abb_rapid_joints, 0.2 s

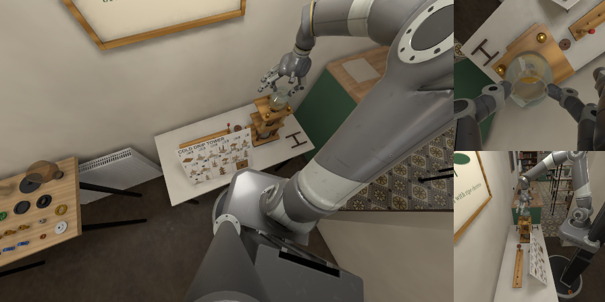R joints 15 19 28 105 -29 69 -88, 563 73 446, 0 0 -100, 7 100 0, 47, tips 0 -36 175, 30 98 175, 0 34 177, -30 102 174. Torso joints 893. Base. Head 17 69. Camera -6 173 996, 35 10 -93, 29 -96 0
MoveAbsJ [14.8,19.0,27.6,104.7,-29.2,68.9,-88.0], vmax, fine, tool0;
g_MoveTo 47.3;
Set_thumb [0.0,-36.5,175.4];
Set_index [30.3,98.4,175.4];
Set_middle [0.0,34.1,177.4];
Set_ring [-30.3,101.7,173.8];
Set_torso [892.7];
Set_base [0.0,0.0,0.0];
Set_head [16.6,68.7];

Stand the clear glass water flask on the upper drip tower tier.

MoveAbsJ [15.1,19.3,27.6,104.7,-28.7,68.5,-88.2], vmax, fine, tool0;
g_MoveTo 32.3;
Set_thumb [0.0,-15.0,169.4];
Set_index [30.3,98.3,175.4];
Set_middle [0.0,2.2,166.4];
Set_ring [-30.3,101.3,174.0];
Set_head [16.5,68.7];
